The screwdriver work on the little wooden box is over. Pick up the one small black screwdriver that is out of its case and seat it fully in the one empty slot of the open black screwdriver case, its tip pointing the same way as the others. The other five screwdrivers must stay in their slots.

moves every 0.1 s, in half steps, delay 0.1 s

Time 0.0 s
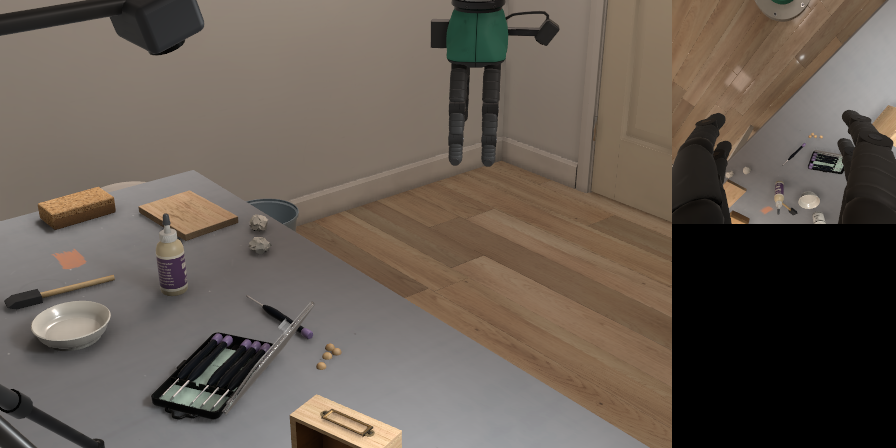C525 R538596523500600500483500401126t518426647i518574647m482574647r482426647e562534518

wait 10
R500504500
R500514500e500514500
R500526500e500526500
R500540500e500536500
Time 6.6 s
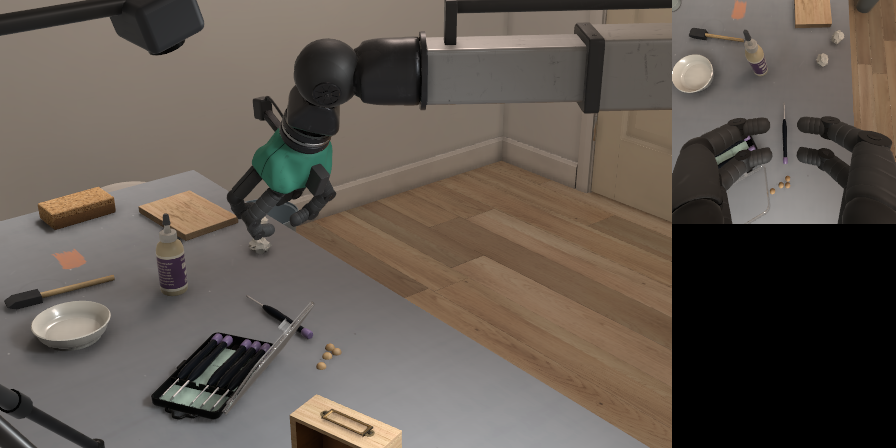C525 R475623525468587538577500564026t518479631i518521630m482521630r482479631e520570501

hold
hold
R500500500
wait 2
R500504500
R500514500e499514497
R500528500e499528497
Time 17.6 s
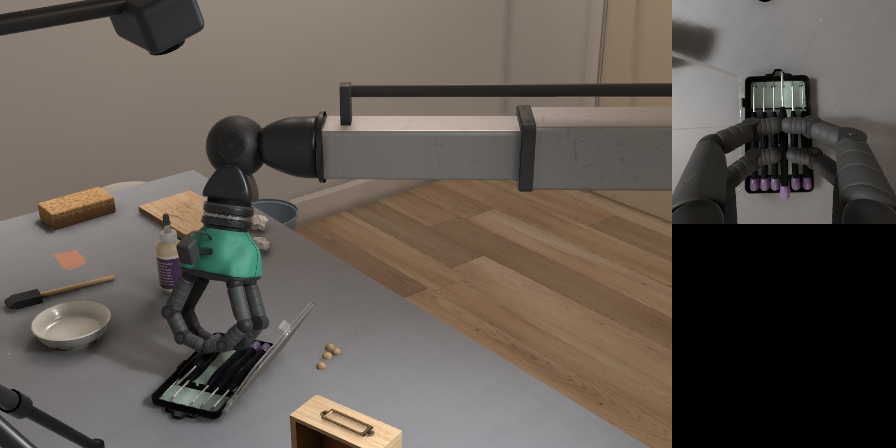C525 R457652493484592463408500539000t518492630i518505630m482510630r482489631e491596513

R502508501510500494500
R501508498510500494500
R501508498512500495500
R501508498512500495500
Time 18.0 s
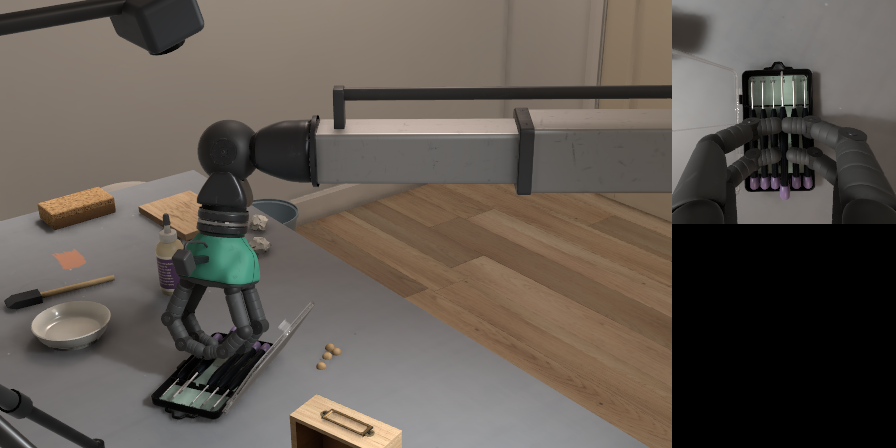C525 R457654493488595470408500539000t518492630i518505630m482510630r482489631e490596509

R498508499512500495500t500501499
R498506499509500496500
R500504500506500497500
hold
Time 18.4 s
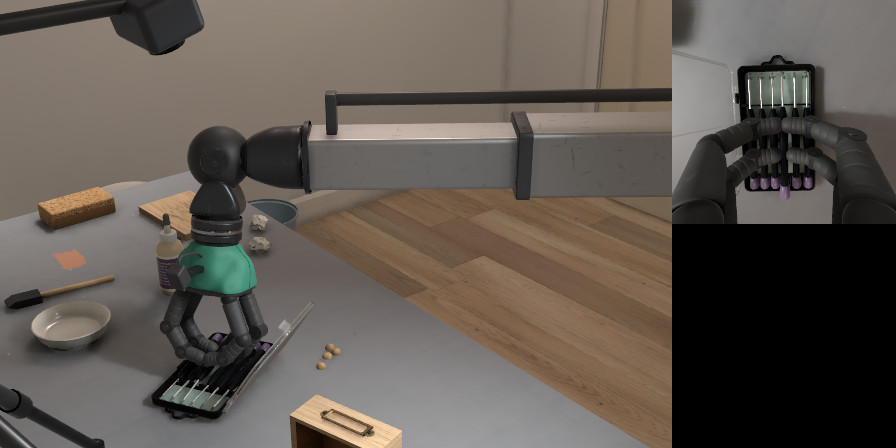C525 R457655493491597477408500539000t518492630i518505630m482510630r482489631e488596506

hold
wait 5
Rt500501500i500498499
Rt500498500i500503500m500500499r500500499
Rt500493501i500509501m500504500r500497500
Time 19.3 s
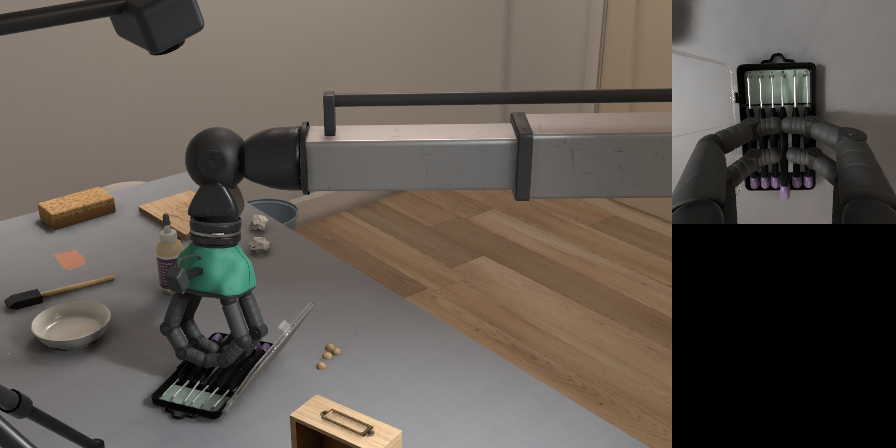C525 R457656493491597478408501539000t518492630i518505630m482510630r482489631e487596506

Rt500492501i500511500m500506500r500495500
Rm500506500r500495500
Rt500497500i500505500m500504500r500497500
Rt500500499m500501500
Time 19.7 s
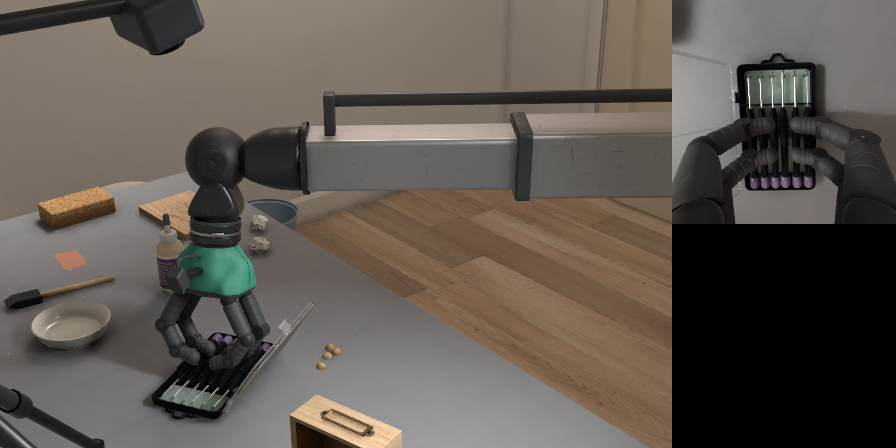C525 R457656493491597478408501539016t518484631i518515630m482516630r482484631e487596506

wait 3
R500498500t500500501
R500488500e499488497
R500472500e499472497
R500456500e501462498
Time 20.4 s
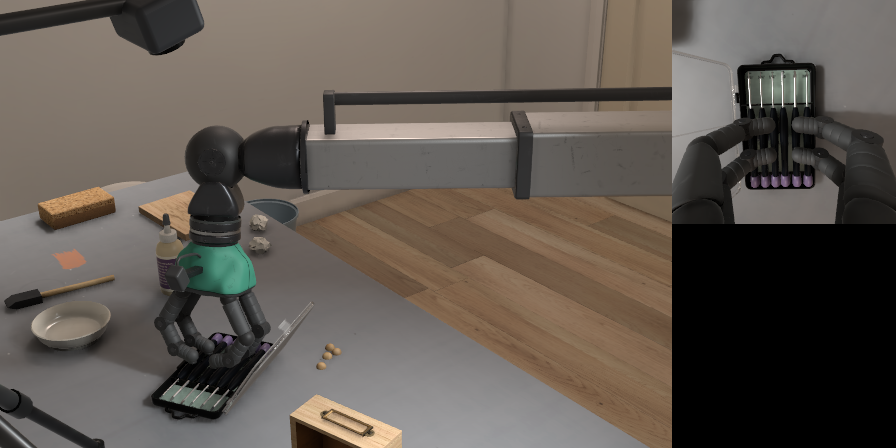C525 R457654493491597478408501539016t518484631i518516630m482516630r482484631e488593506

R500446500e502456501
R500442500e503456504
R500446500503500499500e502458501
R500446500e501458498
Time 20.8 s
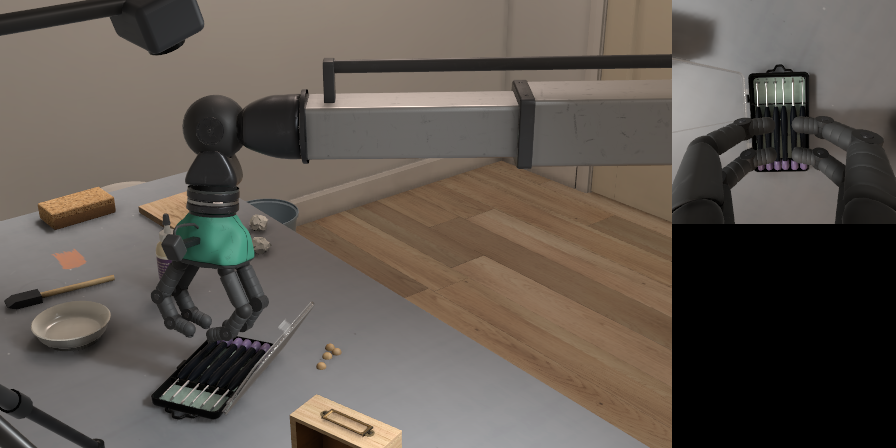C525 R457645493491597477408501539016t518484631i518516630m482516630r482484631e488585506

R500446500e500458500
R500452500e499458497
R500466500e498466495
hold
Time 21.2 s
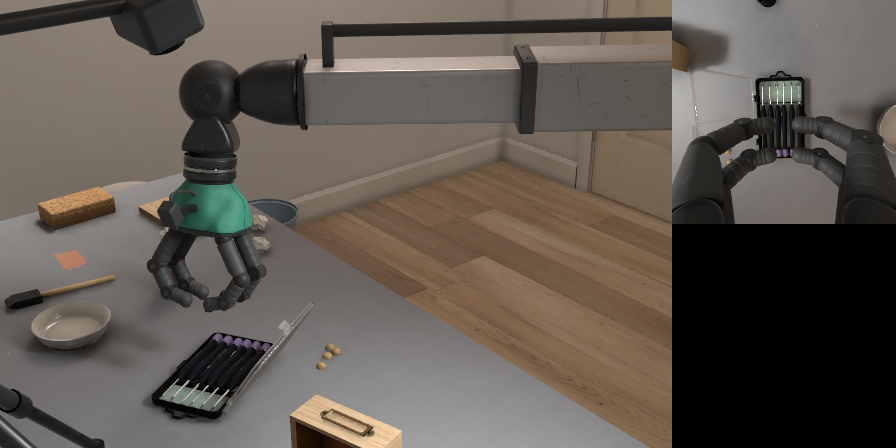C525 R457635493491597478408501539016t518484631i518516630m482516630r482484631e488575506

hold
hold
hold
R512500499503500506500t500497500i500502500m500503500r500498500
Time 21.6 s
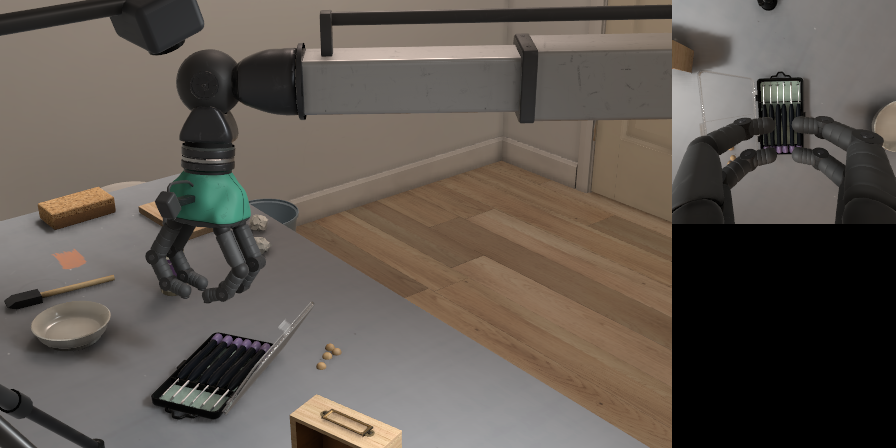C525 R457633493492597479408500539016t518484631i518516630m482516630r482484631e487573505

R522500501509502514500t500489501i500511500m500511500r500489500
R532498499513504518500t500483502i500517502m500517502r500483502
R538498498515504522500r500485501
R542494498518502526500t500492500i500509501m500509501r500491501
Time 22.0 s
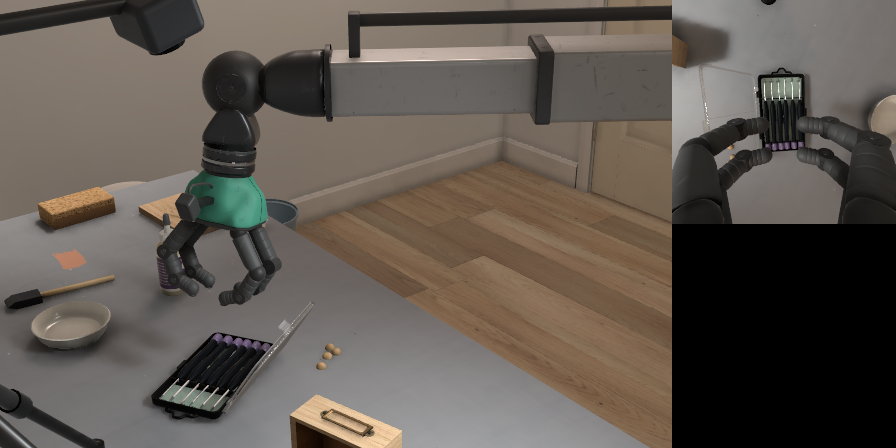C525 R461633493483597484409490540033t518475632i518524631m482524631r482476631e497573502

R541490499517502523500
R532488499515504519500
R523490499510502515500
R513494500505500507500
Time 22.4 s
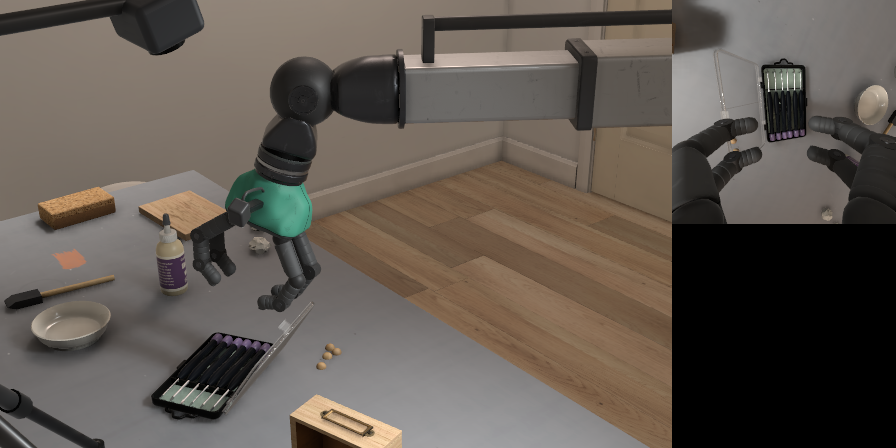C525 R470631493465594498414468539050t518467632i518533632m482533632r482467632e518573494

hold
hold
hold
hold
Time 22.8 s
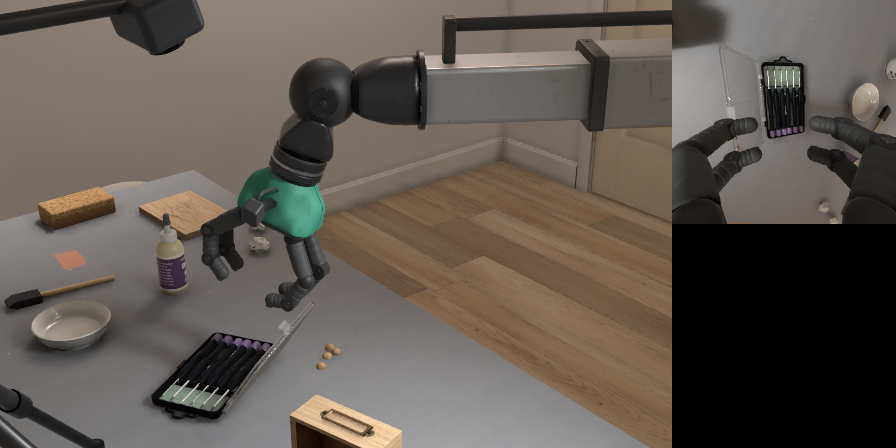C525 R471630494463593499414466539050t518467632i518533632m482533632r482467632e519573494

R501500498
hold
R500500500
hold
hold
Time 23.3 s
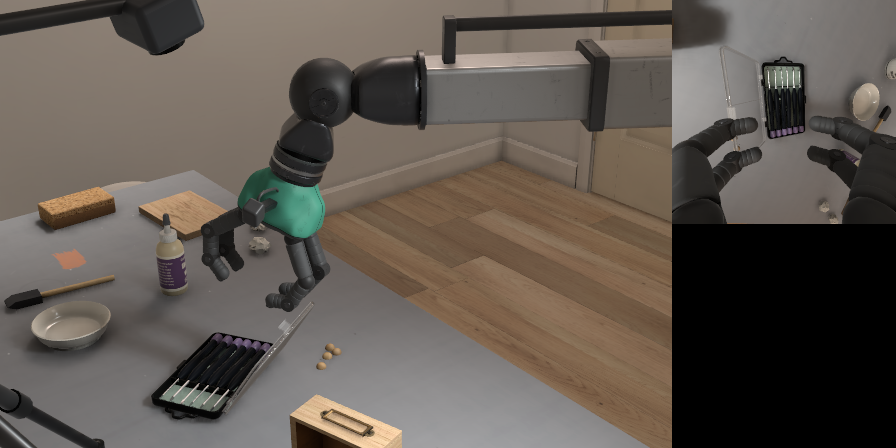C525 R471630493463593499414466539050t518467632i518533632m482533632r482467632e519573494

hold
hold
hold
hold
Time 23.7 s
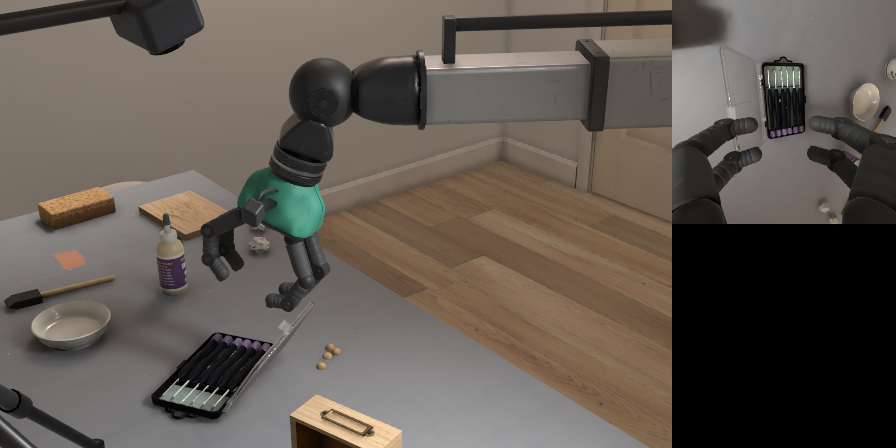C525 R471630493463593499414466539050t518467632i518533632m482533632r482467632e519573494

hold
hold
hold
hold
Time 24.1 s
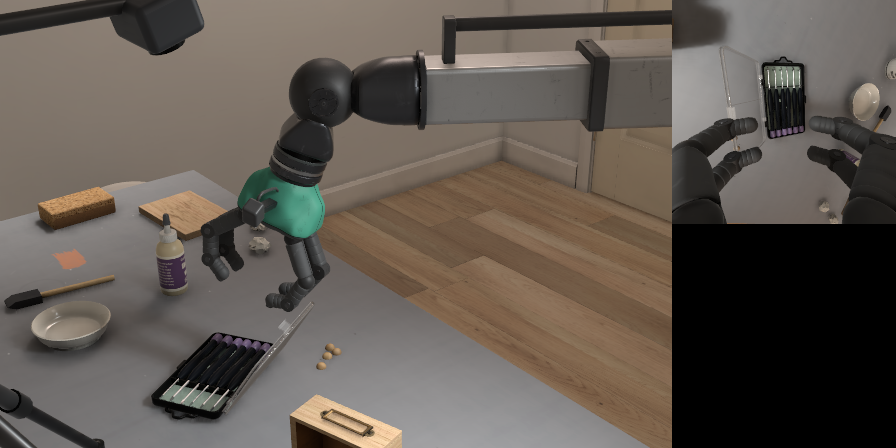C525 R471630493463593499414466539050t518467632i518533632m482533632r482467632e519573494

done
